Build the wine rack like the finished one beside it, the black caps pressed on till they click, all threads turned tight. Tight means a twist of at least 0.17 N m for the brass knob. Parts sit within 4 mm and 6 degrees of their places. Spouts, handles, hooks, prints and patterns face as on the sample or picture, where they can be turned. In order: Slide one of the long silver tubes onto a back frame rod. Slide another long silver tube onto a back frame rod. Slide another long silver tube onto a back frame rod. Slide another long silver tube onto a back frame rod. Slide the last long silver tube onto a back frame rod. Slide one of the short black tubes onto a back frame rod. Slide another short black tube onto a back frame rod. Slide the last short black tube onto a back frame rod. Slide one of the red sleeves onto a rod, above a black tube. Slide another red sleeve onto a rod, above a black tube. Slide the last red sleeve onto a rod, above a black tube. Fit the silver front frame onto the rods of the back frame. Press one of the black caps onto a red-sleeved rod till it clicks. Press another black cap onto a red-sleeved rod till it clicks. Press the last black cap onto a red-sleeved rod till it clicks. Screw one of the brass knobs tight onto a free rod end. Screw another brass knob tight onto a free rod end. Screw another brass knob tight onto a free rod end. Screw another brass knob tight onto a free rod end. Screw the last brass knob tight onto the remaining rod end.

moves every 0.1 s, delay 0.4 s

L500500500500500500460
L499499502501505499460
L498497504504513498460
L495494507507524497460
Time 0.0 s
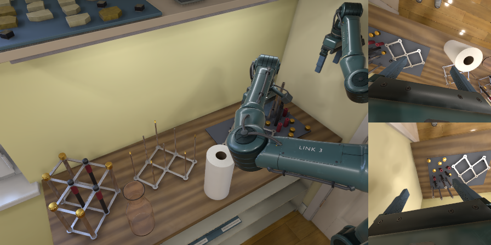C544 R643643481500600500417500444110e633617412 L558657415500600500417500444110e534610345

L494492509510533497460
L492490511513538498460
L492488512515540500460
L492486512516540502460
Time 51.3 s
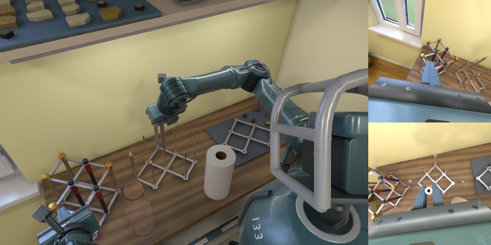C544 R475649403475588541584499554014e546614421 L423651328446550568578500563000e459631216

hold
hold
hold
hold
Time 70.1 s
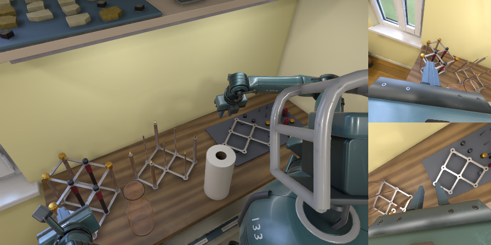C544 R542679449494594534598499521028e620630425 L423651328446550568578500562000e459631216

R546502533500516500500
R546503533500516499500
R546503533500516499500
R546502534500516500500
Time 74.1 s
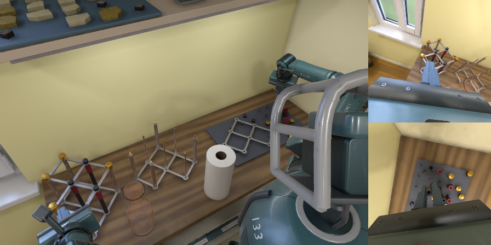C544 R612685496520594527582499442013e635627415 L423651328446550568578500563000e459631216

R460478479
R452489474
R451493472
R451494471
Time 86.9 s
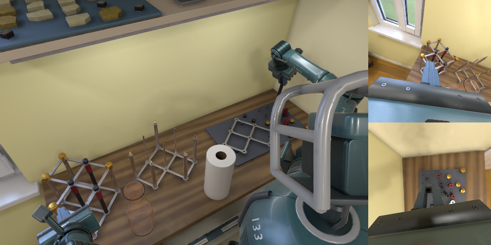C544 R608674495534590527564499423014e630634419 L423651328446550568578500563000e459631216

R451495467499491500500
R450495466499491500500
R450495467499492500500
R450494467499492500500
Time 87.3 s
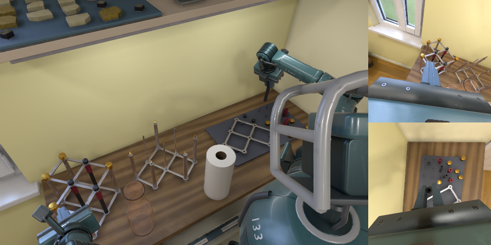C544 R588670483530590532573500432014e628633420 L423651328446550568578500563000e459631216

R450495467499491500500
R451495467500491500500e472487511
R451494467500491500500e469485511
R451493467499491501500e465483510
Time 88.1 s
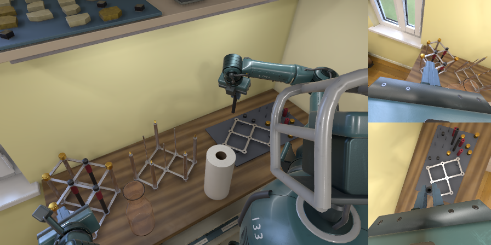C544 R546665457522590538588499452014e608624429 L423651328446550568578500563000e459631216

R451494467499491501500e454486499
R451494467499491500500e452484495
R451494467500491500500
R452494467500492501500
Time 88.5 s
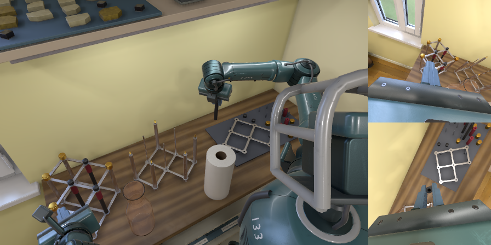C544 R526662445517590540593499463014e590618432 L423651328446550568578500563000e459631216

R452494467500491501500e454483484
R452494467500491500500e456482481
R452493467500491500500e455487478
R454496468500492500500e458494478
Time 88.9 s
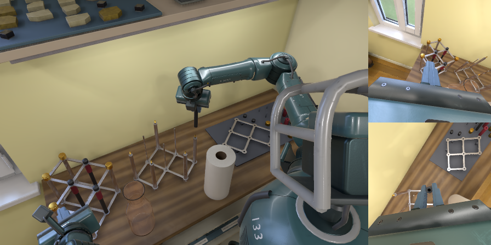C544 R505660432512590542597499475014e569613430 L423651328446550568578500563000e459631216

R465503477500494501500
R479509486500496501500
R491508495
hold
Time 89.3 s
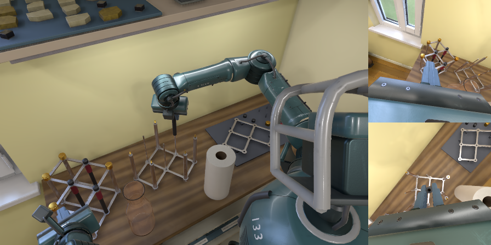C544 R484657419507590543599498487014e550607421 L423651328446550568578500563000e459631216

R500500500
hold
hold
hold
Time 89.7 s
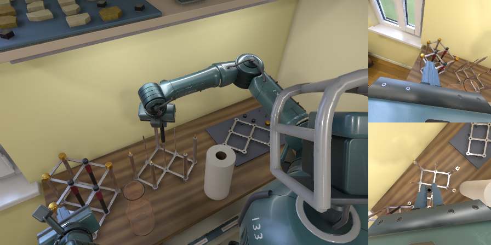C544 R479660415505590543600499490014e545608419 L423651328446550568578500563000e459631216

R501504501
R501509501
R500513501
R500513500
R500509499
hold
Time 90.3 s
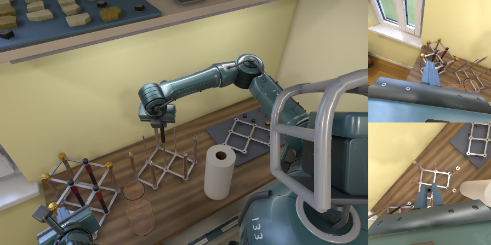C544 R479662416505590543600499490014e545609419 L423651328446550568578500563000e459631216

R500500500
hold
R500501500
R500508500
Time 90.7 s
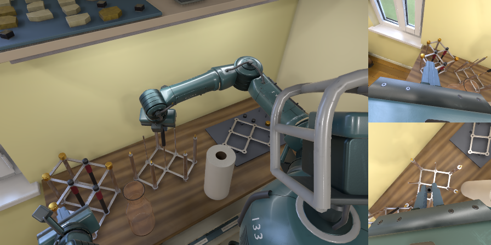C544 R479665416505590543600499490014e545611420 L423651328446550568578500563000e459631216

R500518500
R500529500
R500537500
R500542500
R500542500
R500541500
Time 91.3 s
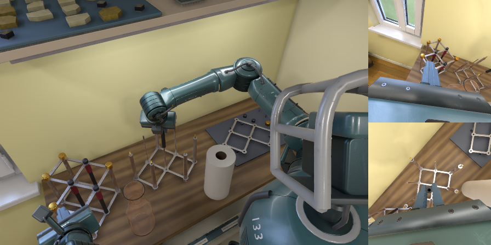C544 R479670416505590543600499490014e544614420 L423651328446550568578500563000e459631216

R500541500
R500537500e494514497
R500532500e495511497
R500522500e496511498
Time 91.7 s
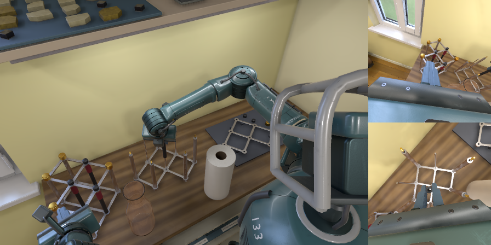C544 R479685416505590543600499490014e543620420 L423651328446550568578500563000e459631216

R500514500
R500506500
hold
hold
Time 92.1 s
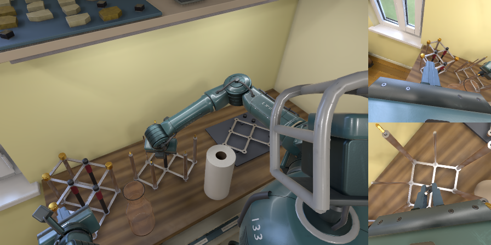C544 R479702416505590543600499490014e540628420 L423651327446550568578500563000e459631216

R500501500500500500515
hold
hold
hold
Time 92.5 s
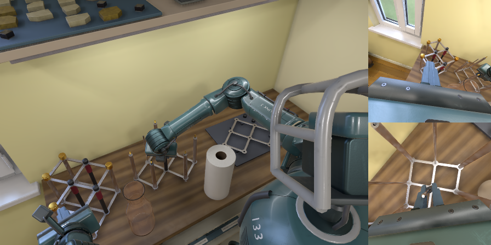C544 R479704416505590544600499490014e540629420 L423651328446550568578500562000e459631216

hold
hold
hold
R500486500
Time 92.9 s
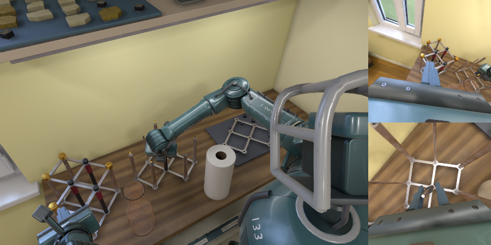C544 R479705416505590544600499490029e540629419 L423651328446550568578500563000e459631216

R500470500
R500455500
R501448500
R501444501
R505447503
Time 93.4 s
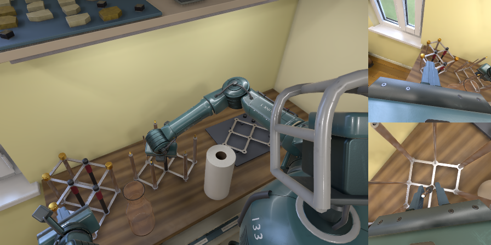C544 R479701416505590544600499490029e541626420 L423651328446550568578500563000e459631216

R521464512500504499500e521481509
R539484521500508499500e535489517
R549500528500510500500
R551507528500510500500
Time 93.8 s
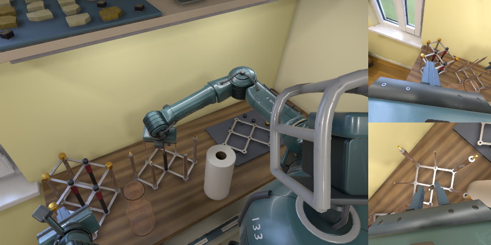C544 R479679416505590543600499491029e545616421 L423651328446550568578500563000e459631216

R551510528500510500500
R550509528500510499500
R550509528500510499500
R550509527501510500500
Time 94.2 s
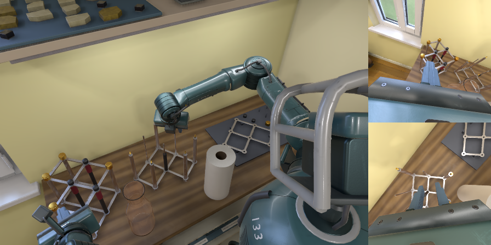C544 R495673424509590543598499480029e562615428 L423651328446550568578500562000e459631216

R551509527500510500500
R551508528500510500500e550509500
R550508528500510499500
R550509527500509499500
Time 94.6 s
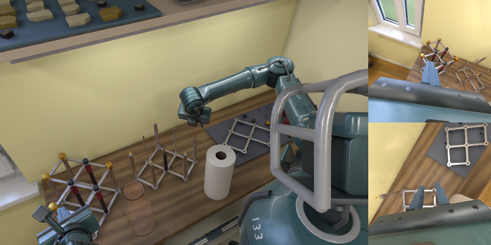C544 R517677434516590541594499467029e582619432 L423651328446550568578500562000e459631216

R551509527500509500500
R551509527501510500500
R550508527501510500500
R550508528500510499500
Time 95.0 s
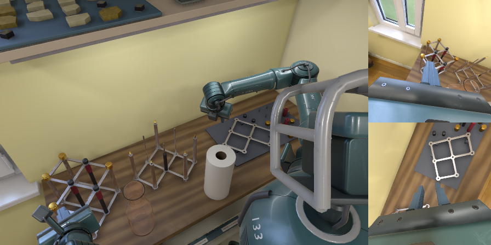C544 R538681445521590538589499454029e603624431 L423651328446550568578500562000e459631216

R550508528500510499500
R550509527500510499500
R550509526500510500500e529513481
R551508527501510500500e525513482
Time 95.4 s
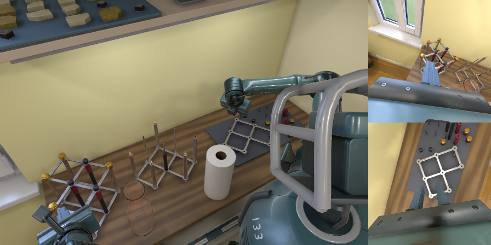C544 R559685455526590535581499442029e621631424 L423651328446550568578500562000e459631216

R551508527501509500500e521512483
R550508527500509500500
R550509527500510500500
R548510526500510500500
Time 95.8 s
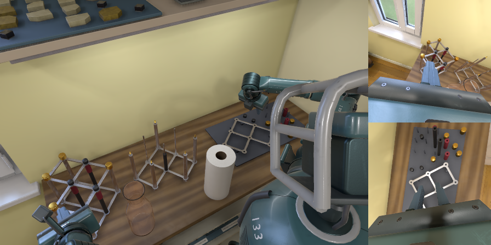C544 R578688464531590531573498432029e630634418 L423651328446550568578500562000e459631216

R538510520501507499500
R527510514501505499500
R513506507
hold
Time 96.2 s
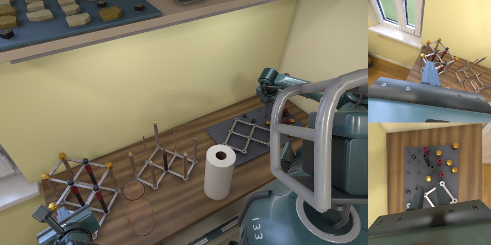C544 R602692476535590526562499421029e638638411 L423651328446550568578500562000e459631216

R500500500
hold
R500501500
R499506499e500505499
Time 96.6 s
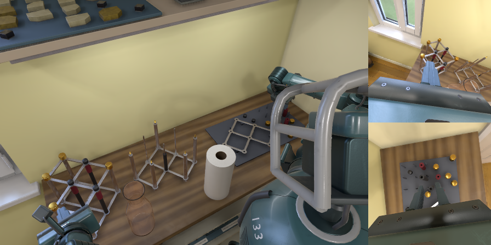C544 R612695481537590524557499418029e639638410 L423651328446550568578500562000e459631216

R498512499e499505500
R498518499499500501500e498501502
R499521500
R500518500
R500512500
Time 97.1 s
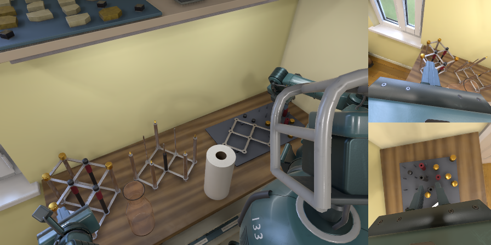C544 R612697480537590524557499418029e639639410 L423651328446550568578500563000e459631216

R500507499
hold
R500500500
hold
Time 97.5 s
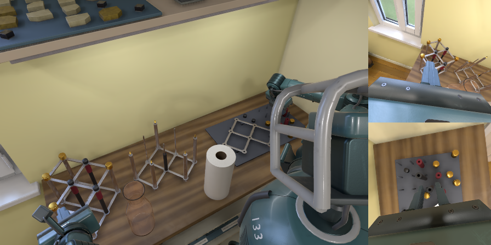C544 R611704480536590524557499418029e638638411 L423651328446550568578500563000e459631216

R500500500500500500479
R500500500
hold
hold
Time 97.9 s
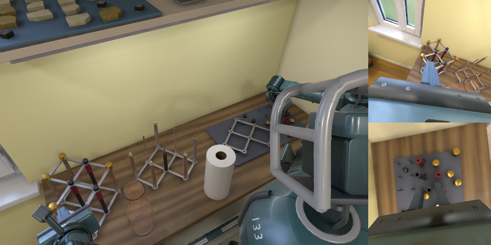C544 R611706480536590524557499418029e638638411 L423651328446550568578500563000e459631216

hold
hold
R500486500
R499470500
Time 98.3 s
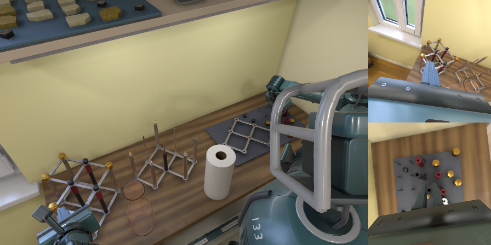C544 R611706480536590524557499418013e638638411 L423651328446550568578500563000e459631216

R496456498500499500500
R489451495500498500500e501501499
R473459489500495500500e495502504
R458471484500492500500
R449481481500490499500
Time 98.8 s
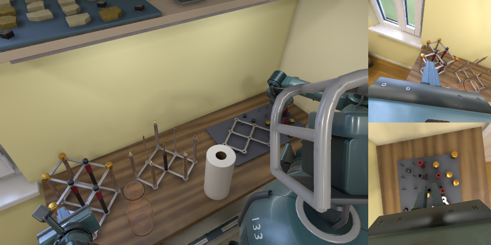C544 R611695480536590524557499418013e639638410 L423651328446550568578500563000e459631216

R446486479500489499500
R446487479500489500500
R446487479500489501500
R446488479499490501500
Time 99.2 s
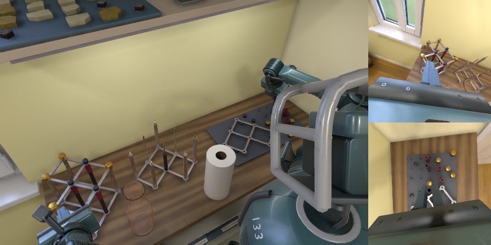C544 R595681475533590528565499424013e635637414 L423651328446550568578500563000e459631216

R445488478499490500500
R446487479500489500500
R446487478500489500500
R446488479500489500500
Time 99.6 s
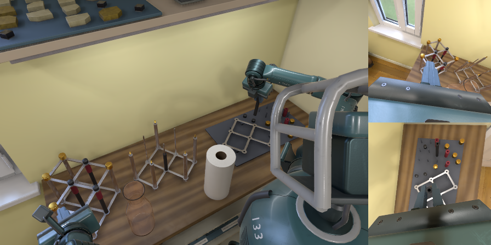C544 R573676467529590533576499435013e626632421 L423651328446550568578500563000e459631216

R445487479500489500500
R446487479500489501500e456482509
R446487478500489501500e456481506
R446487478500489501500e455482503
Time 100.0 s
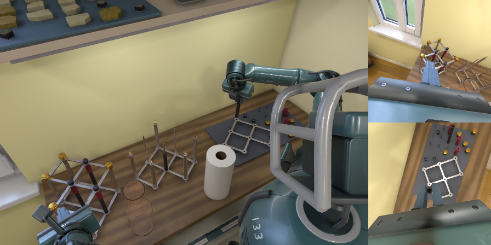C544 R550671459524590537585498448013e610626429 L423651328446550568578500563000e459631216

R446487478499490500500e453484500
R446487479500489500500
R446487479500489500500
R447488478500489501500
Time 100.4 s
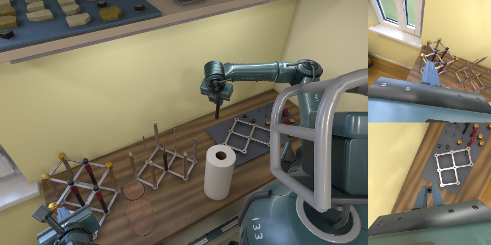C544 R527665451518590540592499462013e592619432 L423651328446550568578500563000e459631216

R446488478500489501500
R446490478500489500500
R446493478500489500500
R445496478500489501500
